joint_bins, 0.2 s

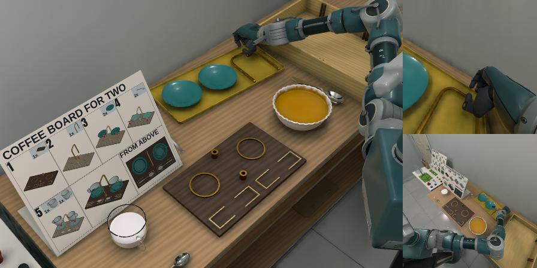R joints 26 106 -58 85 42 -23 82, 415 -732 30, 21 -23 -95, 64 -70 32, 6, tips 18 31 105, 19 60 106, 6 44 73, -10 40 65, -21 39 59. Torso joints 616. Base. Camera 409 699 1090, 7 -69 -72, -100 -10 -1

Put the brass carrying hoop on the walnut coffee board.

128 127 127 127 128 129 128 24 127 122 130 126 135 131 128 129 130 128 128 131 128 128 130 128 128 128 128
